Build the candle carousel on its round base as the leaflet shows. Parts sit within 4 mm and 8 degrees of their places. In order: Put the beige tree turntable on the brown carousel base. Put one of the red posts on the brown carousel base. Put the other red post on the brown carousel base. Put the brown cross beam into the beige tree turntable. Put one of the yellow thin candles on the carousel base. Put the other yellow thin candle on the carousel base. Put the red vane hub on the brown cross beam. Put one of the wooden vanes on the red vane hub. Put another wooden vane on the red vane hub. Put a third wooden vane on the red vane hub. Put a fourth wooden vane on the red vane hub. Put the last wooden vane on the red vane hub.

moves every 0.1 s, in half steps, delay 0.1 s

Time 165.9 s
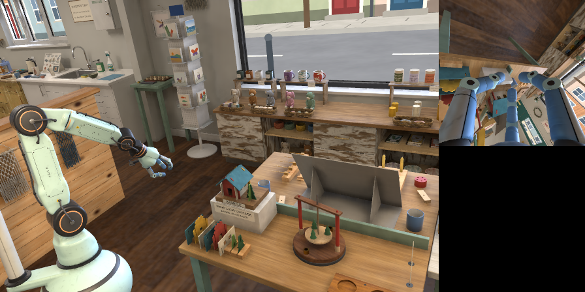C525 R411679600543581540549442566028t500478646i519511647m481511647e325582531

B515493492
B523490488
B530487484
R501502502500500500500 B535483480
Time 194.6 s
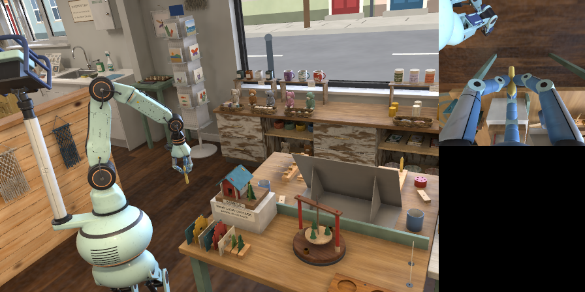C525 R427703634501600500590499543007t500488645i510505645m490505645e360586615

B427511566
B427511566
B426511567
B426512566
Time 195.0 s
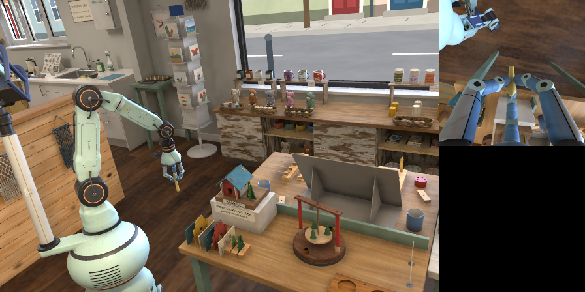C525 R416703619501600500580499560007t500488645i510505645m490505645e355586587

B427512565
B428511565
B430510564
B431511562
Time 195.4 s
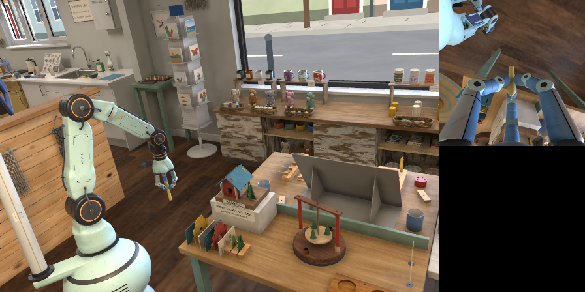C525 R409703599501600500564499577007t500488645i510505645m490505645e355586558

B434511560
B437510558
B438510556
B441510553
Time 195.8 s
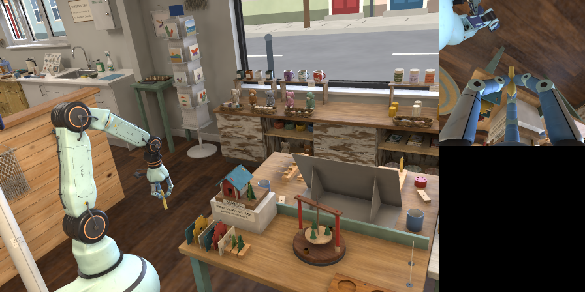C525 R406702582501600501549499587007t500488645i510505645m490505645e361586532

B444509550
B448509547
Rt500515491i480491487m517487487 B451509545
B455508541
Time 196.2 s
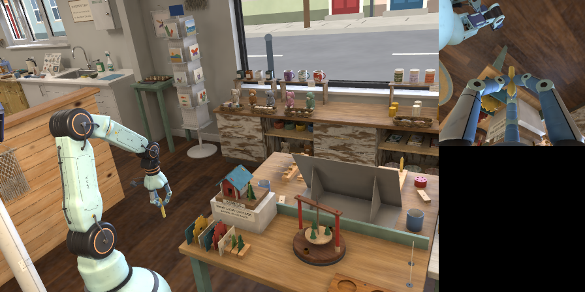C525 R406703568501600501535499594007t500488645i510505645m490505645e370586511

B458507538
B462507534
B466507531
B471506527
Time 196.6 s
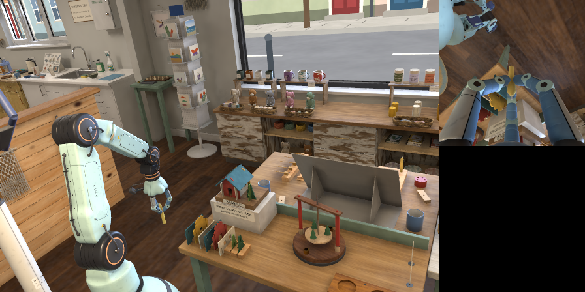C525 R408703557501600501524499597007t500488645i510505645m490505645e378586496

B476505522
B480504518
B485503514
B489502510
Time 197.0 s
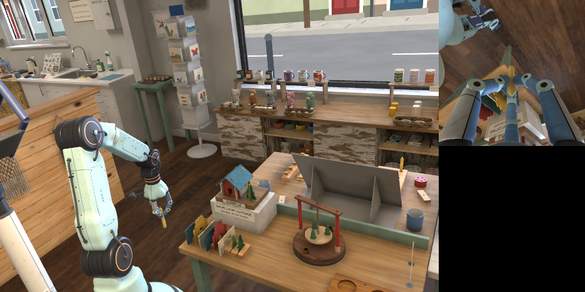C525 R409703551501600501517499599007t500488645i510505645m490505645e384586488

B494501505
hold
hold
R504488498500502500500
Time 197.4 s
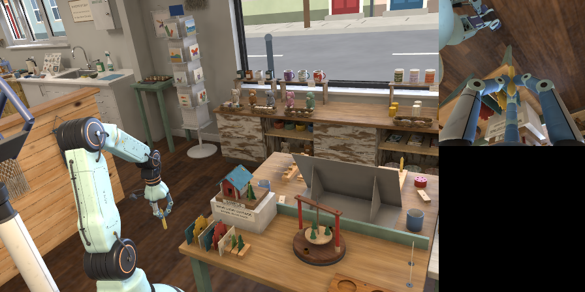C525 R410703549500600501515499599007t500488645i510505645m490505645e386586486

R515474495500504500500
R538468487500506500500
R562468481500508500500
R585472475500514500500
